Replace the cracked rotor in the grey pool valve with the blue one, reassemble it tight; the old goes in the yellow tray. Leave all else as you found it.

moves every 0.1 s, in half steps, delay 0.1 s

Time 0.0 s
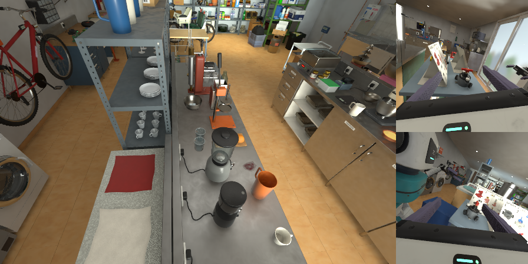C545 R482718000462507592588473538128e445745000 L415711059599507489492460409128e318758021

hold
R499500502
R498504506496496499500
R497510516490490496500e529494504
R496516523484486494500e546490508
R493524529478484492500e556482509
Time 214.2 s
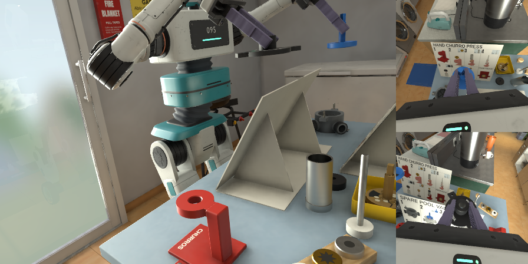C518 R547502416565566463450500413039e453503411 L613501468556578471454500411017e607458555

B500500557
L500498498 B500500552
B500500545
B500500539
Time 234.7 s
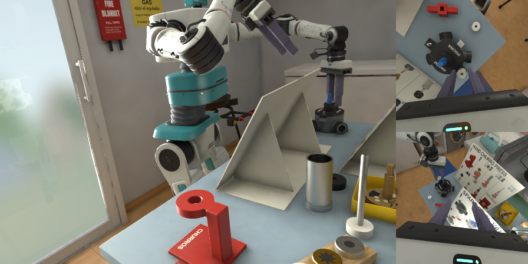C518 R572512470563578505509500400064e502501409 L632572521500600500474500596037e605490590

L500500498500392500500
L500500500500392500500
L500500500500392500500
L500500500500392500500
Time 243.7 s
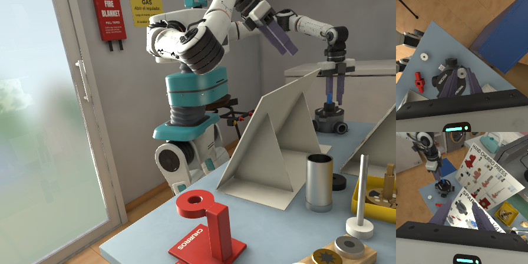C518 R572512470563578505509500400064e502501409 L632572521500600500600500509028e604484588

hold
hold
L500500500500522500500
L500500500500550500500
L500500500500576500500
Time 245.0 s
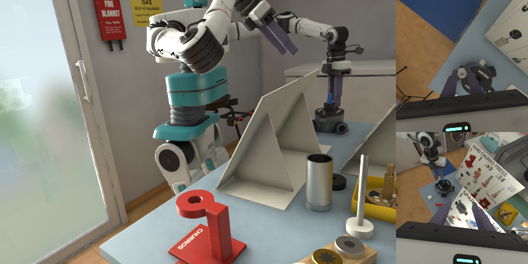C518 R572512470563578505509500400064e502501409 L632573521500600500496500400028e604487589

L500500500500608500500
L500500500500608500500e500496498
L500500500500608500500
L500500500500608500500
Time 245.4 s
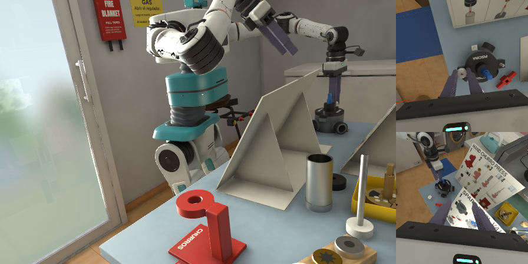C518 R572512470563578505509500400064e502501409 L632573521500600500431500428028e605488589

L500500500500608500500
L500500500500608500500
L500500500500608500500
L500500500500608500500
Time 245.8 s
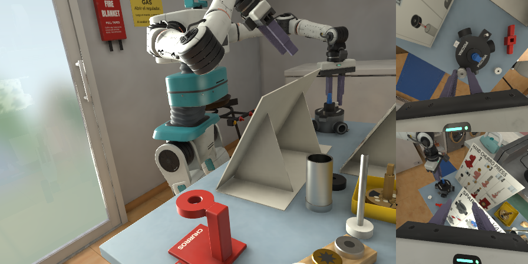C518 R572512470563578505509500400064e503501409 L632573521500600500401500513028e605489589

L500500500500608500500
L500500500500606500500e500498500
L500500500500608500500
L500500500500608500500
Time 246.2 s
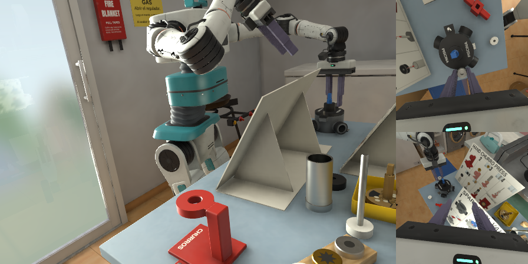C518 R572512470563578505509500400064e502501409 L632573521500600500442500581028e605489590

L500500500500608500500
L500500500500608500500
L500500500500608500500
L500500500500608500500
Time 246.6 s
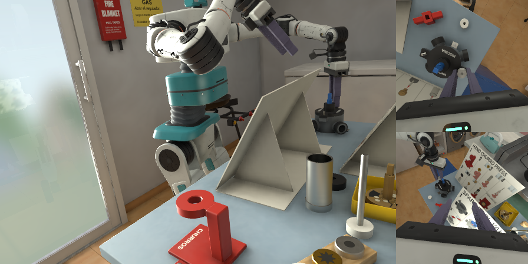C518 R572512470563578505509500400064e502501409 L632573521500600500521500598028e605490590

L500500500500604500510
L500500500500584500508e502498498
L500500500500556500500
L500500500500510500500
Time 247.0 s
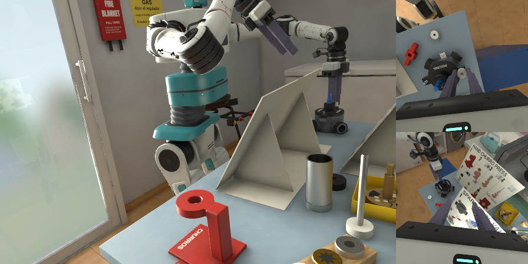C518 R572512470563578505509500400064e502501409 L632573521500600500579500561034e605491590

L500500500500464500500
L500500500500426500500
L500500500500402500500
L500500500500394500500e502494498
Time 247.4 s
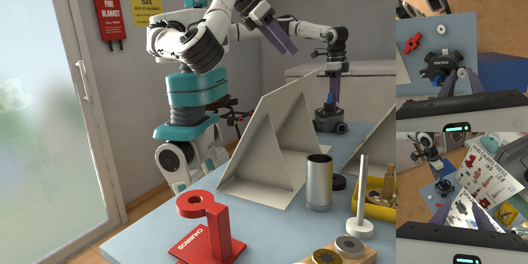C518 R572512470563578505509500400064e502501409 L632573521500600500561500579036e605491590

L500500500500392500500
L500500500500392500500
L500502500500392500500
L500500500500392500500
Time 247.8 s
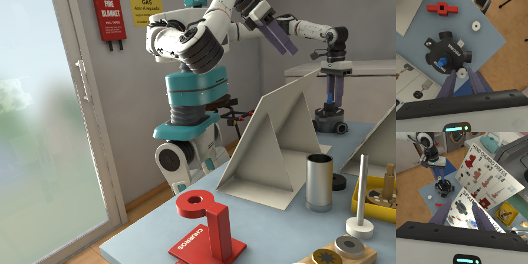C518 R572512470563578505509500400064e502500409 L632573521500600500473500596036e605490590

Re500500498 L500500500500392500500e500492500
L500500500500392500500
L500498498500392500500
L500500500500392500500
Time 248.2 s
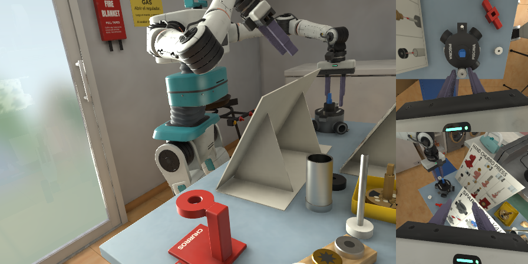C518 R572512470563578505509500400064e502500409 L632573521500600500411500545036e605489589

L500500500500392498500
L498500500500392498500
L500500500500394500500e500494498
L500500500500394500500
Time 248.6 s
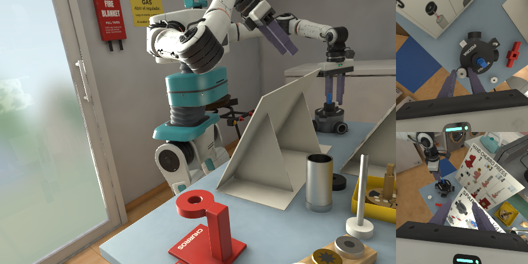C518 R572512470563578505509500400064e502500409 L632573521500600501407500465036e605489589

L500500500500392500500
L500500500500392500500
L500500500500392500500
L500500500500392498500e500488498
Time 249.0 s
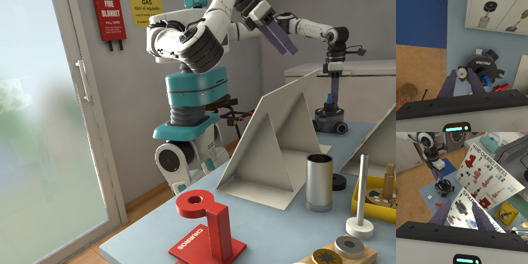C518 R572512470563578506509500400064e502500409 L632573521499600501463500407036e605488589

L500500500500392498500
L500500500500392500500
L500500500500392500500
L500500500500392500500
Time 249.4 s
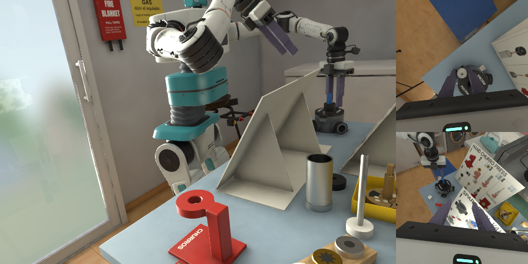C518 R572512470563578505509500400064e502500409 L632573521500600500544500410036e604486588

L500500500500392500500
L500500500500392500500
L500500500500396500485e499490496
L500500500500416500500
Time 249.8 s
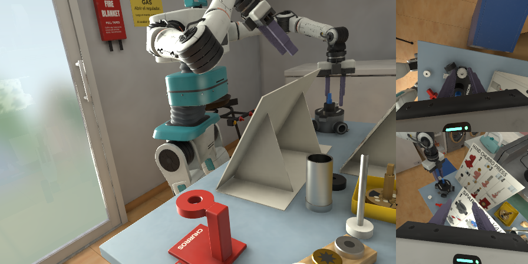C518 R572512470563578505509500400064e502500409 L632573521500600500596500471036e604486588

L500498500500440500500
L500500500500468500500
hold
hold
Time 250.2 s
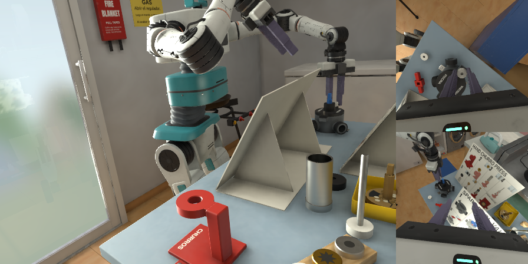C518 R572512470563578505509500400064e502500409 L632573521500600500600500509029e604484588

hold
L500500500500500500504
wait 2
L500500500500524500500
L500500500500550500500
L500500500500576500500
L500500500500596500500
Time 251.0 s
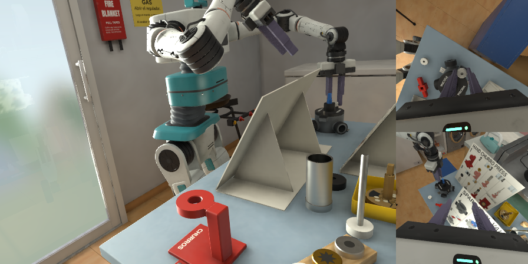C518 R572512470563578505509500400064e502500409 L632573521500600500600500490029e604485588

L500500500500606500500
L500500500500608500500
L500500500500608500500
L500500500500608500500e500500500
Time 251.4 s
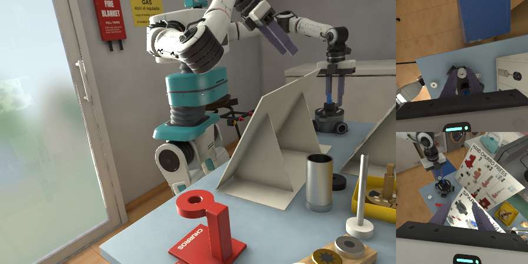C518 R572512470563578506509500400064e502500409 L632573521500600500564500423029e604487589

Re502504502 L500500500500608500500
L500500500500608500500
L500500500500608500500
L500500500500608500500
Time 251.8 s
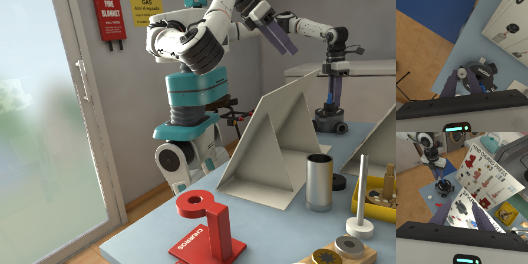C518 R572512470563578506509500400064e502501409 L632573521500600500486500401029e605487589

L500500500500608500500
L500500500500608500500
L500500500500608500500
L500500500500608500500e500496498
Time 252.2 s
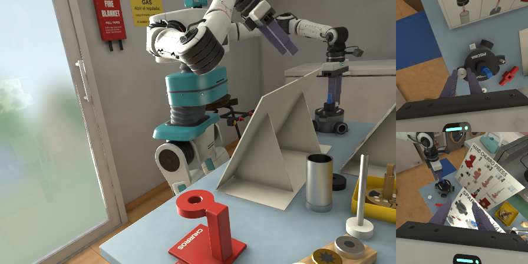C518 R572512470563578506509500400064e502501409 L632573521500600500418500443029e605489589

L500500500500608500500
L500500500500608500500
L500500500500608500500
L500500500500608500500
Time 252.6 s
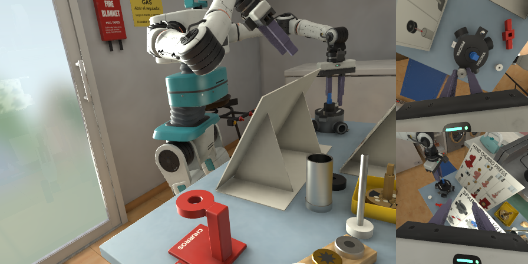C518 R572512470563578506509500400064e503501409 L632573521500600500403500523029e605489589

L500500500500608500500
L500500500500608500500
L500500500500608500500
L500500500500608500500e500496498
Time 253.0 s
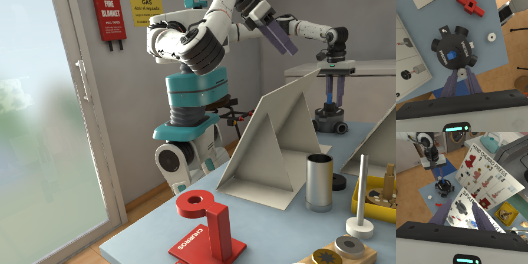C518 R572512470563578506509500400064e503501409 L632573521500600500451500587029e605490590

L500500500500608500500
L500500500500608500500
L500500500500608500500
L500500500500604500510
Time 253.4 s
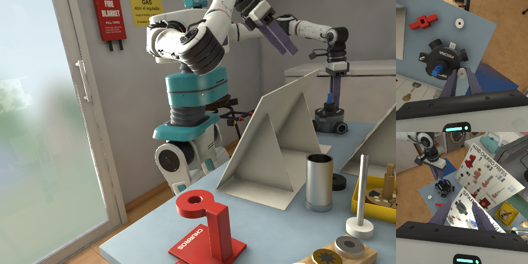C518 R572512470563578506509500400064e503501409 L632573521500600500532500595029e605490590

L500500500500584500508
L500500500500556500500
L500500500500510500500
L500500500500462500500
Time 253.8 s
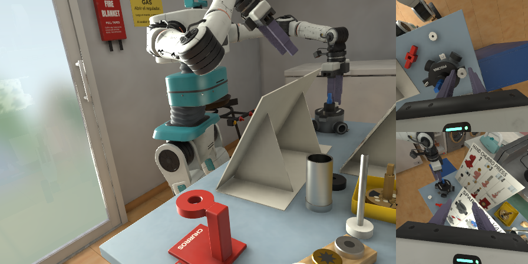C518 R572512470563578505509500400064e503501409 L632573521500600500582500558038e605491590

L500500500500424500500
L500502500500402500500e502494500
L500502500500394500500
L500500500500394500500
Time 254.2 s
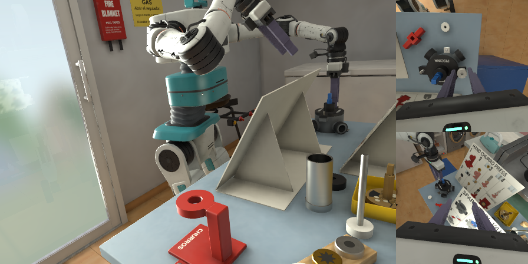C518 R572512470563578505509500400064e503501409 L632573521500600500544500590037e605491590

L500500500500392500500
L500500500500392500500
L500500500500392500500e498492498
L500500500500392500500
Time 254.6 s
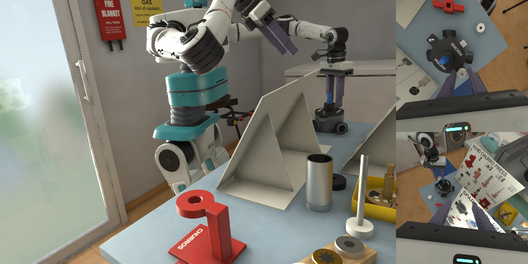C518 R572512470563578505509500400064e503501409 L632573521500600500463500593037e605491590

L500498498500392500500
L498500500500392500500
L500500500500392498500
L500500502500394498500
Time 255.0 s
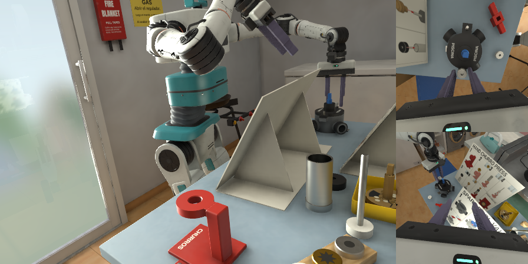C518 R572512470563578505509500400064e503501409 L632573521500600500406500535037e605489589

L500500500500394500500
L500500500500392500500e499490496
L500500500500392500500
L500498498498392500500
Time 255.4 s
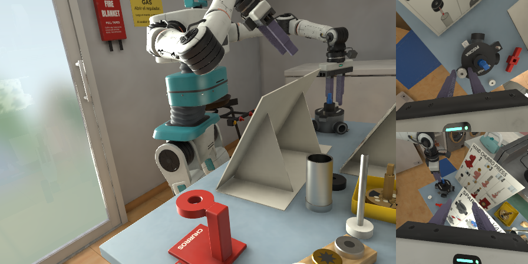C518 R572512470563578505509500400064e503501409 L632573521500600501411500455037e605488589

L500500500500392500500
L500500500500392500500
L500500500500392500500
L500500500500392500500
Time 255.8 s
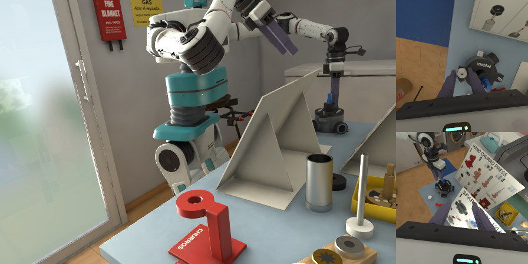C518 R572512470563578505509500400064e503501409 L632573521500600500473500404037e605488589

L500500500500392500500e500492498
L500500500500392500500
L500500500500394500500
L500500500500394500500
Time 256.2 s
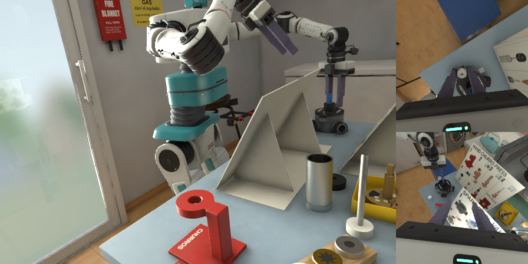C518 R572512470563578506509500400064e503501409 L632573521500600500553500415037e604487589

L500500500500392500500
L500500500500396500485e499488496
L500500500500416500500
L500500500500440500500
